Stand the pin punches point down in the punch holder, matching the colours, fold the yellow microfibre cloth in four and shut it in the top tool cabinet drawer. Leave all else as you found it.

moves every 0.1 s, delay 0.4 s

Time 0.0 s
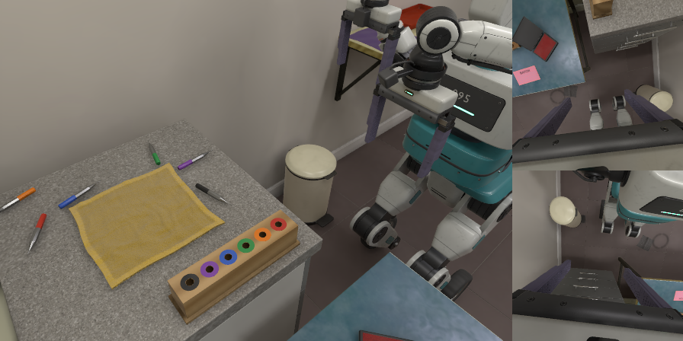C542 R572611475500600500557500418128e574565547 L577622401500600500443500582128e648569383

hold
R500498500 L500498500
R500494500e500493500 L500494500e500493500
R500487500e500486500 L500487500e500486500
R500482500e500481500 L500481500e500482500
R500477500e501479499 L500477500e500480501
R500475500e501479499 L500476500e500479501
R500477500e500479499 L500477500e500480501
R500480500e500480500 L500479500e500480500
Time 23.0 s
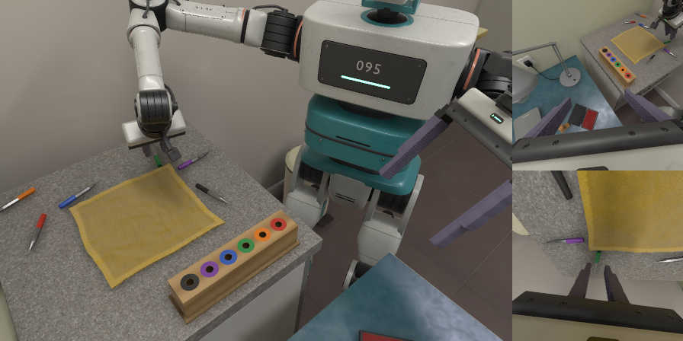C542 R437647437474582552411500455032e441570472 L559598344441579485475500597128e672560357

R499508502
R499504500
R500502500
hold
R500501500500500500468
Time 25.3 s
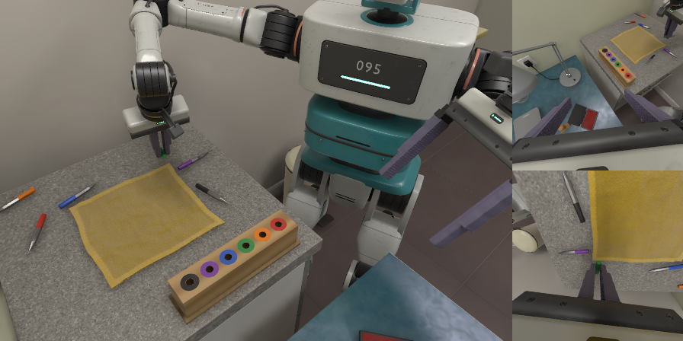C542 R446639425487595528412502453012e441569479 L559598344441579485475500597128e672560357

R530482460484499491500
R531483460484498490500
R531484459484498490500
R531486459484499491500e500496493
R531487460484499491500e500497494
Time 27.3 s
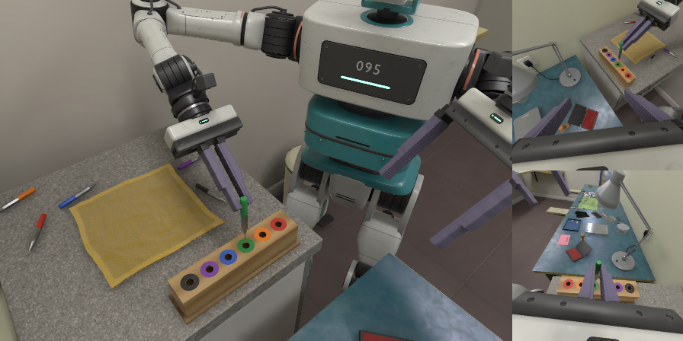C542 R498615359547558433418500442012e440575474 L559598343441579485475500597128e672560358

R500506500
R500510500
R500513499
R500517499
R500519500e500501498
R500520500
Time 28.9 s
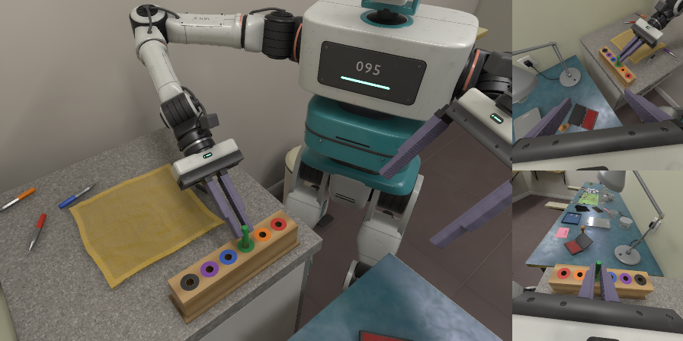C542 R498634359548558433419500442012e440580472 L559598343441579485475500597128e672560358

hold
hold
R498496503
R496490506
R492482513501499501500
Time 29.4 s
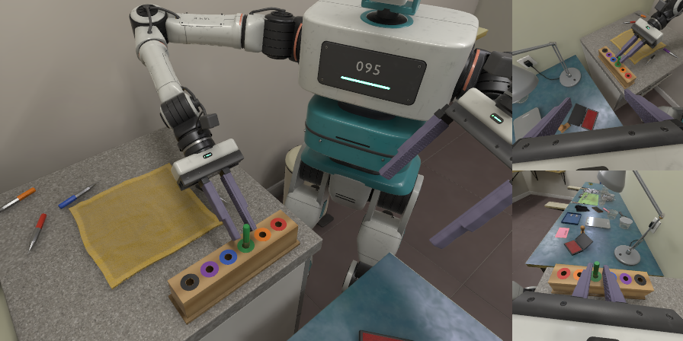C542 R498634359548558433419500442025e440580472 L559598344441579485475500597128e672560358

R487477522502498502500
R481480532504495504500
R477488540505493505500
R475496544505493505500
R474504547506493505500
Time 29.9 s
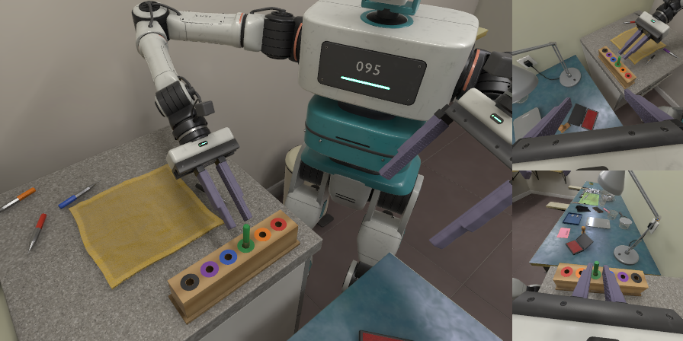C542 R495628363547559434419500441025e440579477 L559598343441579485475500597128e672560358

R473509547506494505500
R473513546506494504500
R474518546506493505500
R476522545506493505500
R478526541507493506500
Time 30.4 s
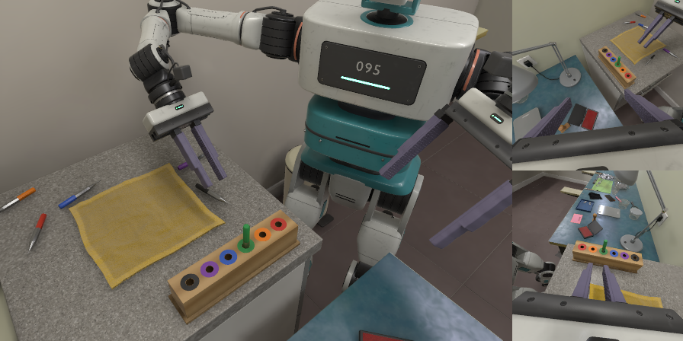C542 R480625389548569447427498432025e445583500 L559598344441579485476500597128e673560358

R482529535507493506500
R489526524505494505500
R495518513504496503500
R498510506
R499503501501499501500
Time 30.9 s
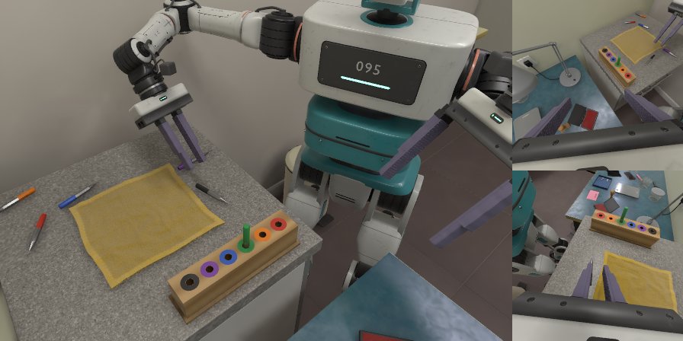C542 R467637412547579461437499423025e452586512 L559598344441579485475500597128e673560358

hold
hold
R502505499
R504512497
R506520495
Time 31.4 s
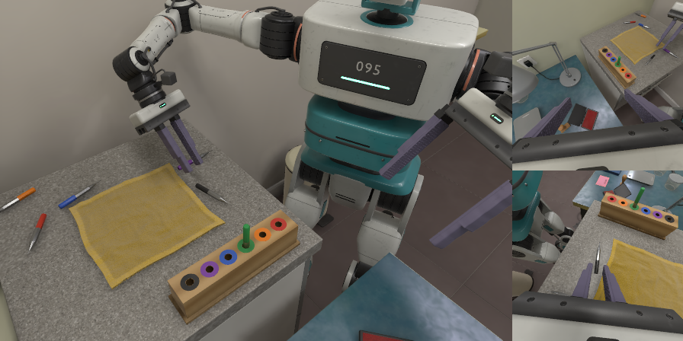C542 R466642415546582465440500420025e452586512 L559598344441579485475500597128e672560358

R507525494
R507524495500499500500
R505520496
R503513497
R501507498
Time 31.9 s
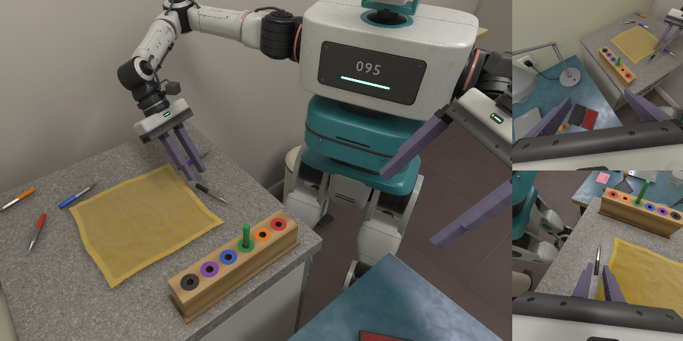C542 R468651413546582466440500420025e450586510 L559598344441579485475500597128e672560358

hold
hold
R500501500501500500475
hold
hold
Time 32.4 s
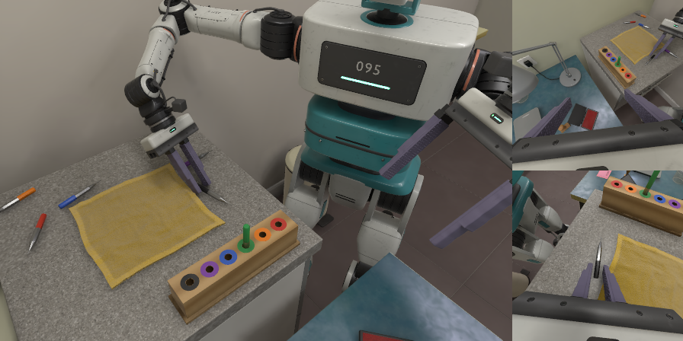C542 R470657412546582466441500420025e449585508 L559598344441579485475500597128e672560358

hold
hold
hold
hold
hold
R501494499
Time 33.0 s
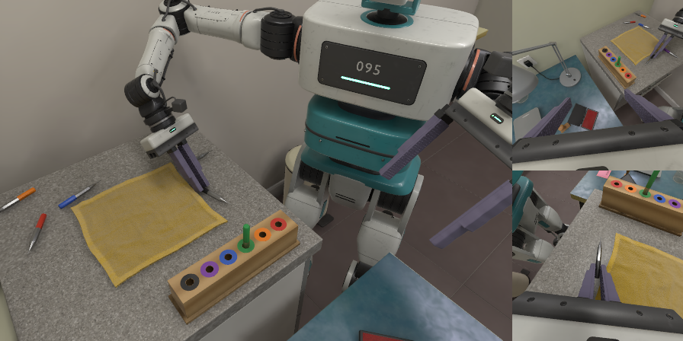C542 R470657412546582466441500420012e449585507 L559598344441579485475500597128e672560358

R501484497501500501500
R501473491501498505500
R501466486502496509500
R501466482504495513500
R500470480504495515500e486485466 Le500499500
R501474477504494516500
R501476474504494516500
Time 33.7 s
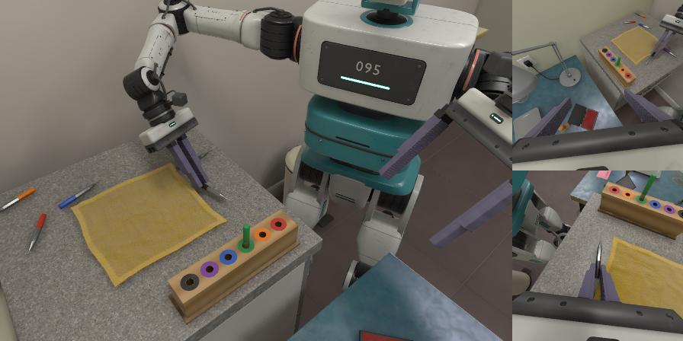C542 R470648409542585468442498418012e447584504 L559598344441579485475500597128e672560358

R502479472505494516500
R501479470505494516500
R501480468504494516500
R502482467504494516500
R503483466504494517500
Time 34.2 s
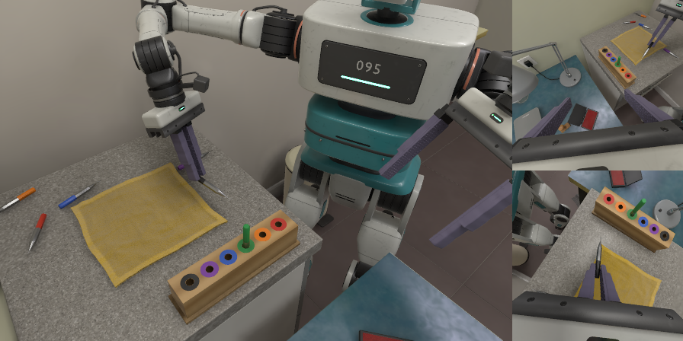C542 R471633396517596480453490412012e441574480 L559598344441579485475500597128e672560357

R502484466504494517500e518474448
R502485466504493516500e523476451
R502486465504493516500
R502488465504494517500
R502490467504494517500
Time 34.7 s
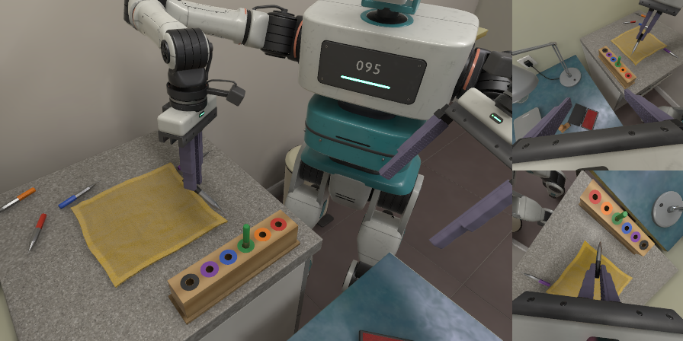C542 R472623378487599489468485406012e446559449 L559598343441579485475500597128e672560357

R502491468504494516500
R502493470504493516500
R502495472505493517500
R501496474505494517500
R501498477504494516500
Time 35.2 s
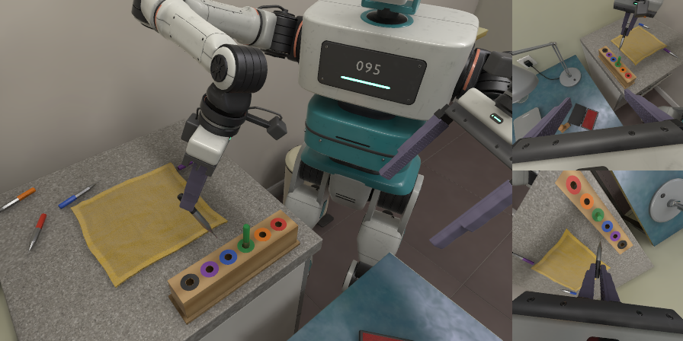C542 R473616359458590494484487402012e463551424 L559598343441579485475500597128e672560357

R501500479504493516500
R500503483504493516500
R500506487504494515500
R500507491503496511500
R500505494501497507500
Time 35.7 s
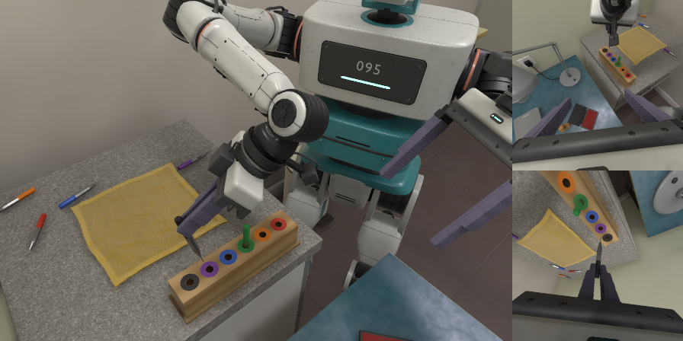C542 R474614345432573496500493400012e481552409 L559598343441579485475500597128e672560357

R500503497
hold
hold
R500502501
R500505501501500500500
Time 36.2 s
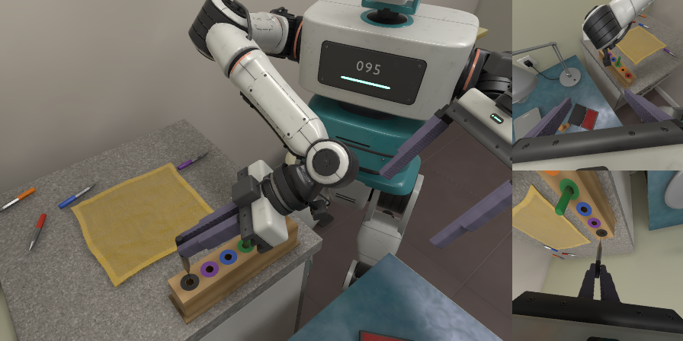C542 R474616339418557492509500400012e489555403 L559598343441579485475500597128e672560358

R499509500
R499513500
R500516500
R501517500
R500518500
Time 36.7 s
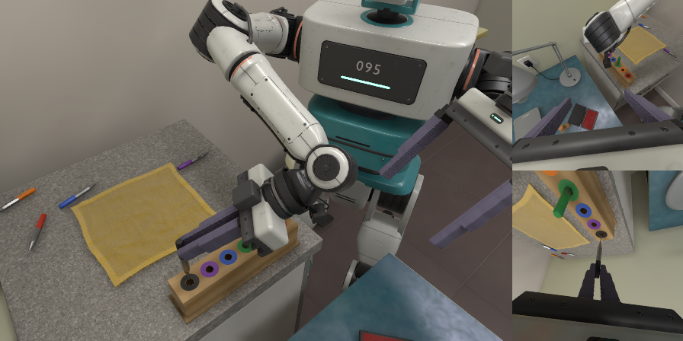C542 R474618339419558493509500400012e489556403 L559598344441579485475500597128e672560357

R500519500
R500517500
R500515501
R500511501
R500506500500500500513
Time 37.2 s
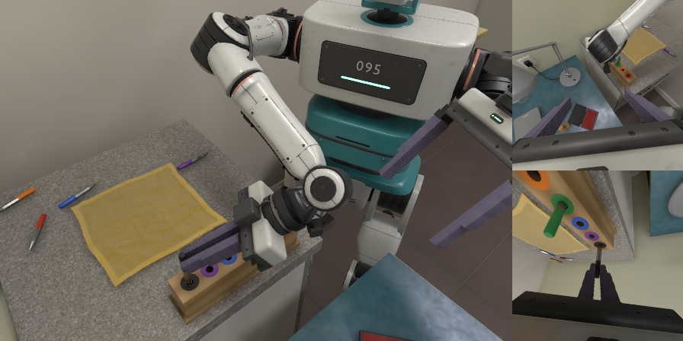C542 R473629339418557493509500400012e489562401 L559598343441579485475500597128e672560357

hold
hold
hold
hold
hold
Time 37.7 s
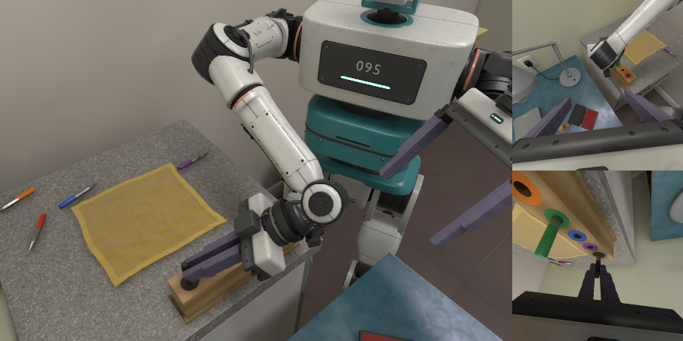C542 R473634339418557493509500400012e489565400 L559598344441579485475500597128e672560357

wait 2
R503495500
R506490501500501500507
R508484503499502498500
R507480504497503496500
R501483507494506493500
R494490510492509491500
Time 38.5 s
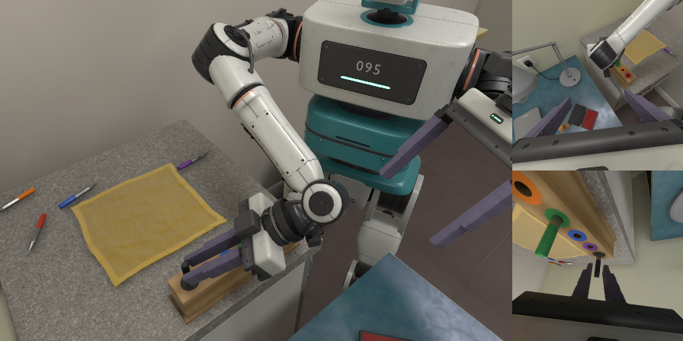C542 R474632339418557493509500400025e490564400 L559598343441579485475500597128e672560357

R487494512491511489500
R483497514490511488500
R479499516490511489500
R476501518491510489500
R472501519491510488500
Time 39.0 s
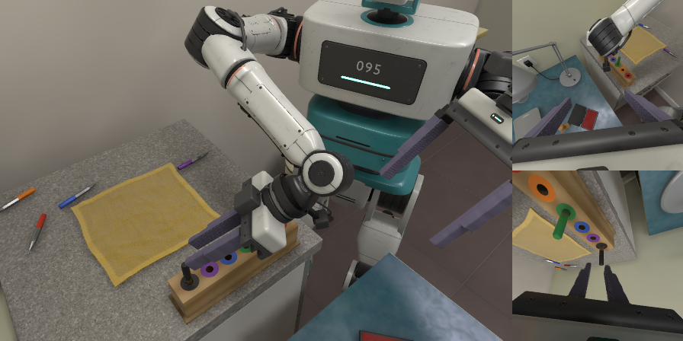C542 R475624343425566495497490401032e482558406 L559598344441579485475500597128e673560358

R469501521491511488500
R466503522491511489500
R465504523490510489500e468503543
R463504524490510488500
R461504524491511488500
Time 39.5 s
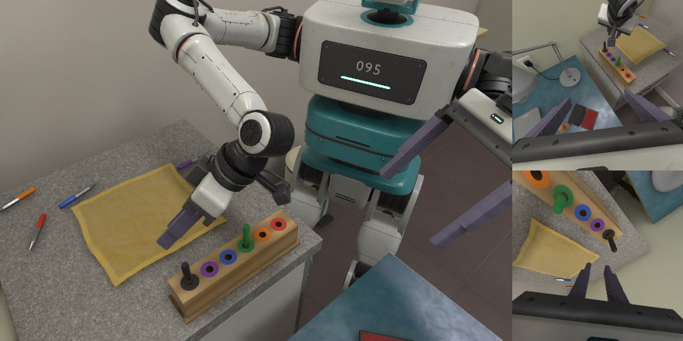C542 R461624352442581495473475407032e462557422 L559598343441579485475500597128e673560358

R459505523491511489500
R459507523491510489500
R459507524491510489500
R458507523490511489500
R458507522490511489500
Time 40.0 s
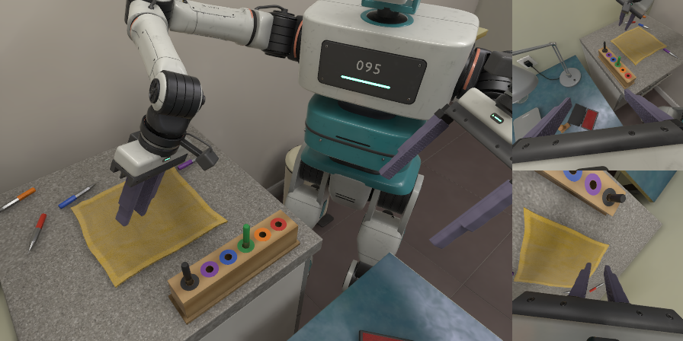C542 R440626365460591489448468421032e446561447 L559598344441579485475500597128e673560358

R459508521491510489500
R460508520491510489500e498510525
R461508519490511489500
R463508517490511489500
R465509515491510489500
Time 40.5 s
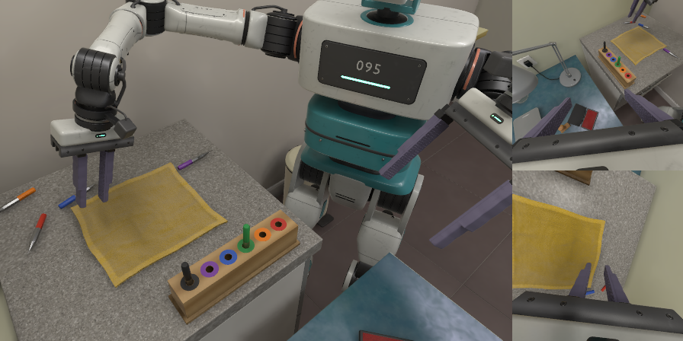C542 R419630377476595480428468438032e441569465 L559598344441579485475500597128e673560358

R467509513491510489500
R469508510490511489500
R473508508490511489500
R476509505490510489500
R479510501491510490500
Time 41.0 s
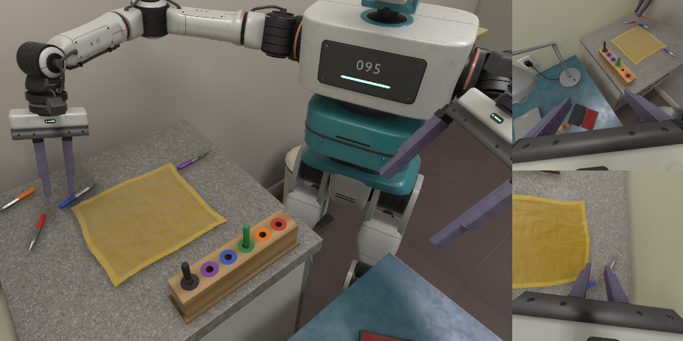C542 R396635387493593464410479461032e440576475 L559598344441579485475500597128e673560358

R482510499492510491500
R487507498494507493500
R492506498496504496500
R497503498498502498500
R499501500
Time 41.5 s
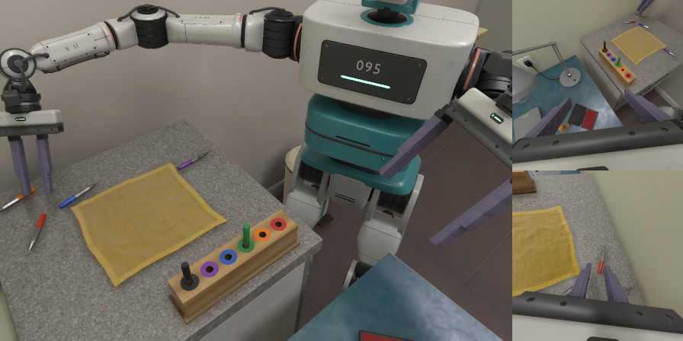C542 R382640390504585448402494483032e439581469 L559598344441579485475500597128e673560358

hold
hold
R500505498
R500512496
R501521493
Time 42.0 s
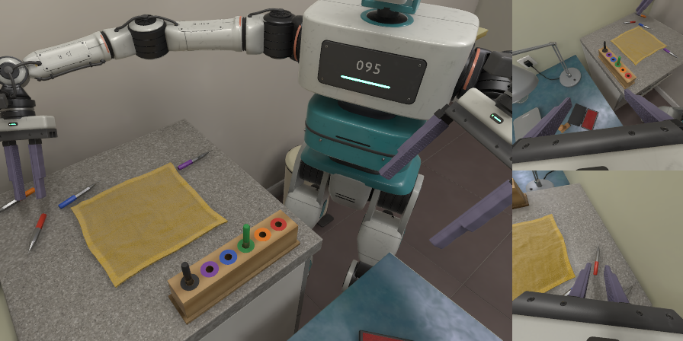C542 R379642390507582443401500488032e439583466 L559598344441579485475500597128e673560357

R502527492
R501525492
R501520494
R501513496
R500507498
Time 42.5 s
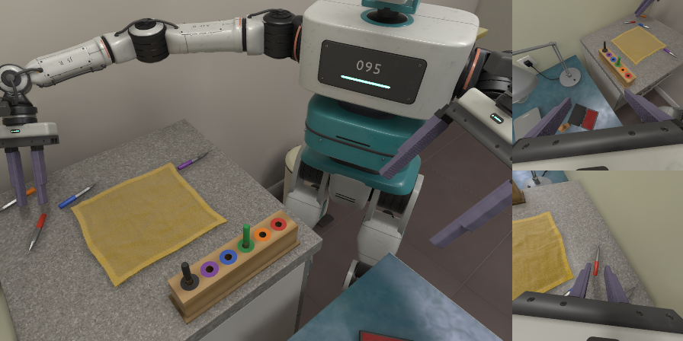C542 R379649387506582443401500488032e440587463 L559598344441579485475500597128e673560357

hold
R500501499
R500500499500500500468
hold
hold
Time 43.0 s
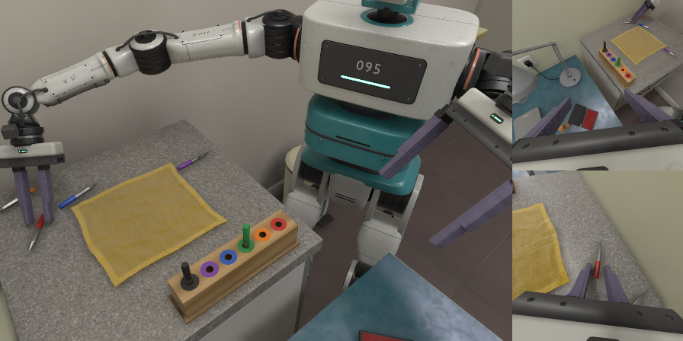C542 R380657385506582443401500488032e440590460 L559598344441579485475500597128e673560357

hold
hold
hold
hold
hold
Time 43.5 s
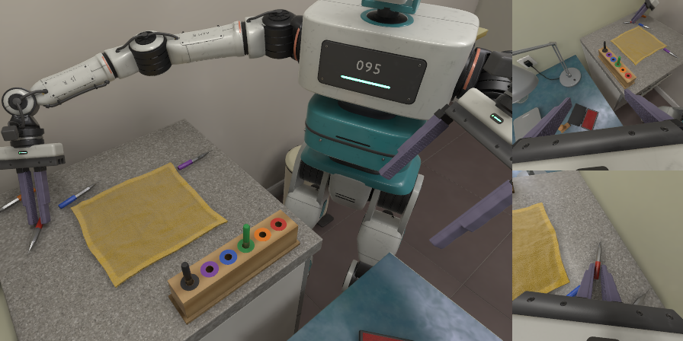C542 R380657385506582443401500488012e440590459 L559598343441579485475500597128e673560357

R504493502
R510486503501501499500
R520477503504503497500
R529472503507505495500e499477526 Le500500500
R533473502510507493500
R537477500512509492500
R539481499513509491500
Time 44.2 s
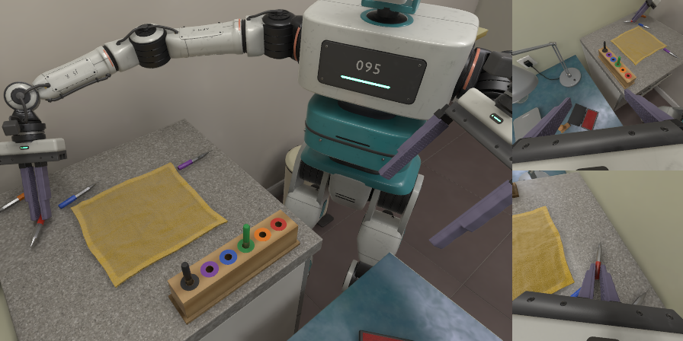C542 R383653386506583445401501490012e440588464 L559598344441579485475500597128e673560357

R540483499513509491500
R543483497513509491500
R545483496513510491500
R547484496513510491500
R550485495513509491500e502486483
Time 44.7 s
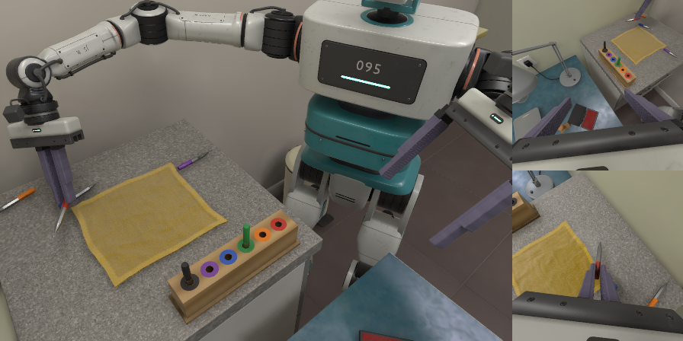C542 R405639386511593464402516509012e440576472 L559598343441579485475500597128e673560357

R551485494513509491500e503485480
R551485493513510491500e504487479
R552487493513510491500
R552487493513509491500
R552487492513509492500
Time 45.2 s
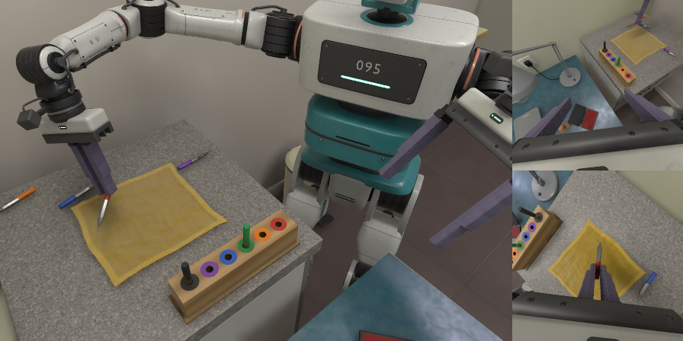C542 R432630384522597485409525532012e441569465 L559598344441579485475500597128e672560357

R552488492513510492500
R552489492512510491500
R551490492512510491500e509492476
R549491492513510491500
R547491492513510491500
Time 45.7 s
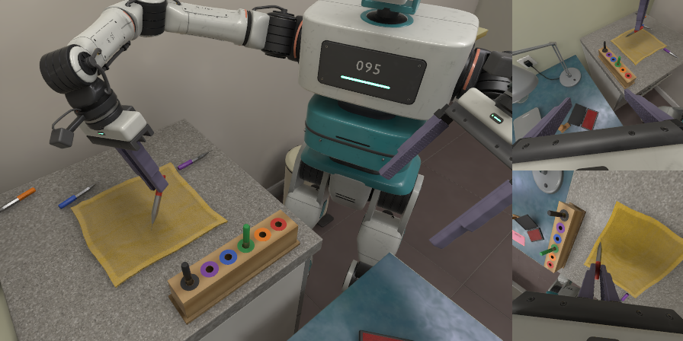C542 R461623380536593505421527555012e444564451 L559598343441579485475500597128e672560358

R544492493513509491500
R541493493513509492500
R538494493513510492500
R536495494512510491500
R532497495512510491500
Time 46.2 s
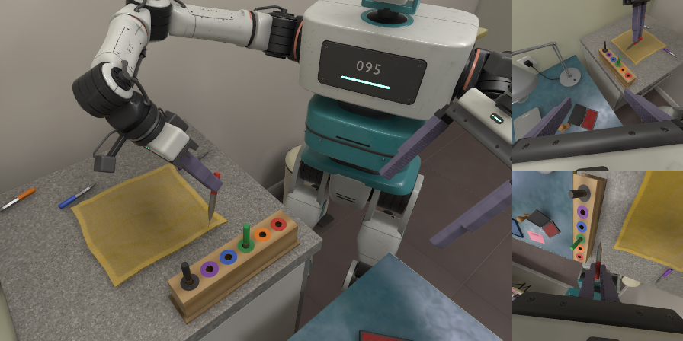C542 R488618376553583519438522575012e450562438 L559598343441579485475500597128e672560357

R527497495513510492500
R523499495512509492500
R519501496511508492500
R513501497509506494500
R508501498505504497500
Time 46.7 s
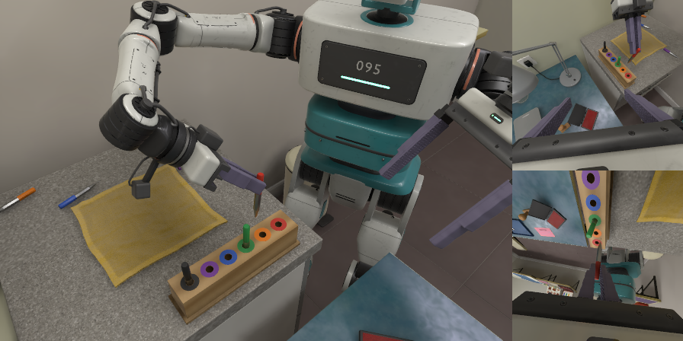C542 R507615373569568527456509589012e453566429 L559598344441579485475500597128e672560358

R503501500502502499500
hold
R500500500
hold
hold
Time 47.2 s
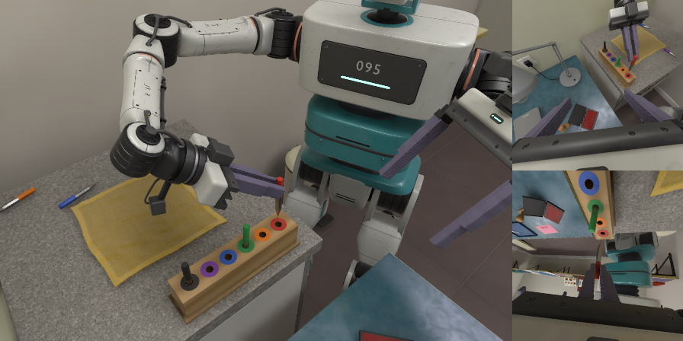C542 R514616371577557528466500594012e454570427 L559598343441579485475500597128e672560357

R500502501
R500505501
R500510501
R501513501e500502499
R501516501
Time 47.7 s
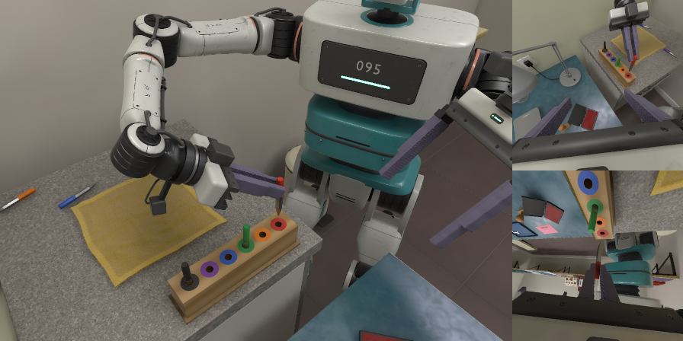C542 R514616372577557528466500594012e454570427 L559598343441579485475500597128e672560357

R501518501
R500520501
R499520500
R500519500
R501517500
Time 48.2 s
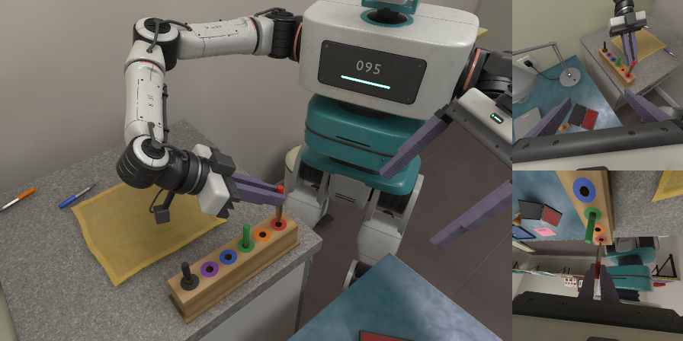C542 R514624372577557528466500594012e454572427 L559598344441579485475500597128e672560357

R500511500
R499506500500500500513
hold
hold
R500500500
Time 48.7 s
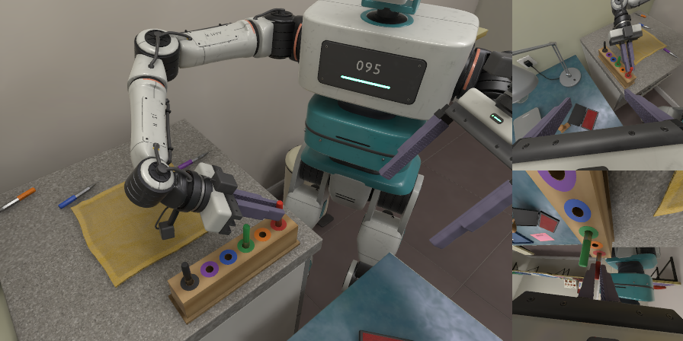C542 R514634372577557528465500594012e454577426 L559598343441579485475500597128e672560357

hold
hold
R500499499
R498495499
R494490499500500500507
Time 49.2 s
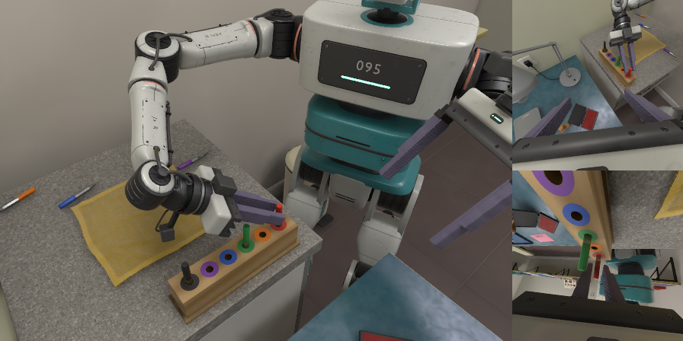C542 R514634372577557528465500594025e454577426 L559598344441579485475500597128e673560358

R486482501500499501500
R478477505499498502500
R470480515498496504500
R465487525497494506500
R462494533497494506500e487488527
